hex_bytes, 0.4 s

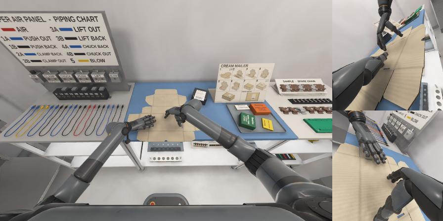R 48 621 455, -4 100 -2, -77 -2 63, 96, tips 17 -13 122, 29 106 123, 6 107 125, -18 107 121. L -149 668 408, 20 96 18, -70 27 -66, 27, tips 59 -103 74, 33 -139 101, 6 -153 101, -22 -144 97. Base. Head 0 49. Camera 1515, 0 75 66, 100 0 0

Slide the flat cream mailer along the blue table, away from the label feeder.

7FB7FC81C8008008000008008008008008008008008008008008008007FE801815800800800B87800800800800800800800800800800800800800800800800800
